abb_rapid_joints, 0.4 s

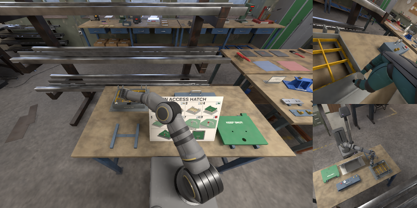R joints -21 62 38 58 104 -79 -49, 576 280 74, 23 11 -97, 50 -86 2, 8, tips 13 24 104, 13 52 105, 6 37 53. Torso joints 588. Base. Head 0 49. Camera 18 160 678, 66 0 -75, 0 -100 0
MoveAbsJ [-21.4,61.8,37.7,57.7,104.0,-79.0,-49.5], vmax, fine, tool0;
g_MoveTo 8.0;
Set_thumb [13.4,24.0,104.0];
Set_index [12.9,51.8,105.5];
Set_middle [5.9,37.5,53.0];
Set_torso [588.2];
Set_base [0.0,0.0,0.0];
Set_head [0.0,48.8];

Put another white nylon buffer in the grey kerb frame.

MoveAbsJ [-21.8,63.5,37.1,56.7,103.4,-78.1,-49.0], vmax, fine, tool0;
g_MoveTo 0.0;
Set_thumb [14.2,31.8,102.1];
Set_index [14.7,43.5,103.0];
Set_middle [5.8,37.5,53.8];
Set_base [0.1,-0.2,0.0];
Set_head [-0.1,48.7];
